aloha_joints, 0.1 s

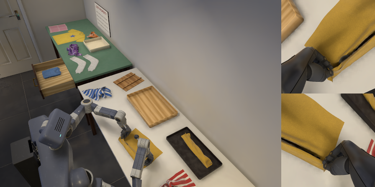R joints 26 64 -61 84 53 -106 41, 499 -124 854, -48 -1 -88, 88 2 -48, 0, tips 15 42 125, 21 49 125, 3 48 126, -12 47 122, -28 49 109. L joints 36 81 -84 90 73 -90 53, 474 134 850, -47 0 -88, -88 0 47, 0, tips 15 -40 125, 21 -53 126, 4 -50 126, -13 -47 122, -27 -49 109. Torso joints 485. Base. Camera 108 -763 2159, 38 65 -66, 86 -50 0
[0.628, 1.407, -1.472, 1.579, 1.280, -1.577, 0.925, 0.00, 0.015, -0.040, 0.125, 0.021, -0.053, 0.126, 0.004, -0.050, 0.126, -0.013, -0.047, 0.122, -0.027, -0.049, 0.109, 0.454, 1.123, -1.066, 1.459, 0.918, -1.851, 0.714, 0.00, 0.015, 0.042, 0.125, 0.021, 0.049, 0.125, 0.003, 0.048, 0.126, -0.012, 0.047, 0.122, -0.028, 0.049, 0.109, 0.485, 0.000, 0.000, 0.000]

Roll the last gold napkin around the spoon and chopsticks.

[0.586, 1.404, -1.463, 1.468, 1.311, -1.588, 0.858, 0.00, 0.016, -0.058, 0.119, 0.020, -0.042, 0.122, 0.004, -0.044, 0.123, -0.013, -0.048, 0.122, -0.027, -0.050, 0.109, 0.414, 1.145, -1.055, 1.348, 0.937, -1.844, 0.678, 0.00, 0.017, 0.058, 0.119, 0.020, 0.041, 0.122, 0.004, 0.043, 0.123, -0.012, 0.048, 0.122, -0.028, 0.049, 0.109, 0.486, 0.000, 0.000, 0.000]
